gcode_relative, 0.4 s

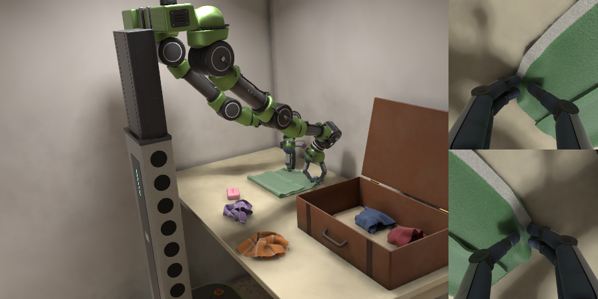R 604 -57 19, 0 0 -100, 77 -64 0, 11, tips 0 -14 146, 12 14 146, -12 14 146. L 600 139 19, 0 0 -100, -72 -69 0, 10, tips 0 15 145, 12 -12 146, -12 -12 146. Base. Camera -509 -1608 815, 38 87 -31, 90 -43 -9

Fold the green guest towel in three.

T1 G91 G1 X-3.8 Y2.3 Z0.4 A0.0 B0.0 C0.0 S0.0
T1 M100 (thumb) 0.0 5.2 0.1
T1 M100 (index) 0.0 -6.1 0.8
T1 M100 (middle) 0.0 -6.2 0.7
T2 G91 G1 X-3.1 Y-2.9 Z-0.7 A0.0 B0.0 C0.0 S0.0
T2 M100 (thumb) 0.0 -5.4 0.1
T2 M100 (index) 0.0 5.0 -0.1
T2 M100 (middle) 0.0 5.2 0.1
